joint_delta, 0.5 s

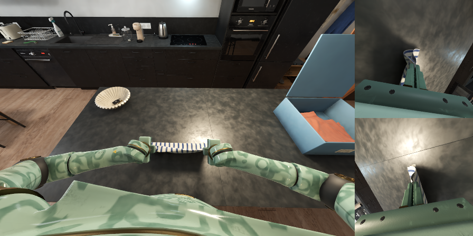R joints 42 34 -85 112 41 -89 12, 389 -102 127, 50 7 -86, -85 -12 -51, 2. L joints 20 46 -66 122 35 -95 17, 349 206 126, 51 7 -86, 85 12 51, 2. Torso joints 589. Base. Head 10 50. Camera 91 13 713, 63 11 -77, 17 -99 0

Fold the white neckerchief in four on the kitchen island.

R451512475512411516532501 L451497470496406524531498
